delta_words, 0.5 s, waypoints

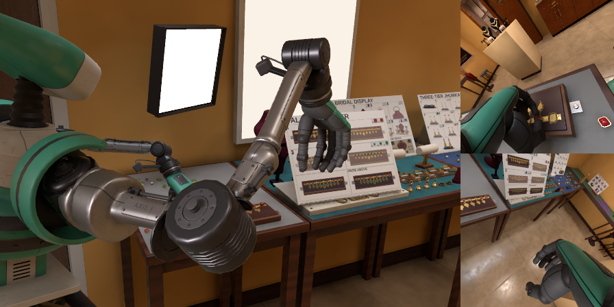R 162 262 747, -13 98 -13, 70 19 69, 36, tips 15 21 124, 21 72 125, 4 72 125, -12 73 122, -27 75 109. L -132 573 1111, 5 100 -5, -72 7 69, 1, tips 18 -34 106, 19 -57 108, 6 -44 68, -10 -42 60, -22 -40 55. Base. Camera 600, 1 31 95, 100 -2 0

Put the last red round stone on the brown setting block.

R right 0 close 1t500500500i500501500l500500500 L down 2 ccw 1 close 1t500498499i500502499m500500499r500500500l500500500 B500500500
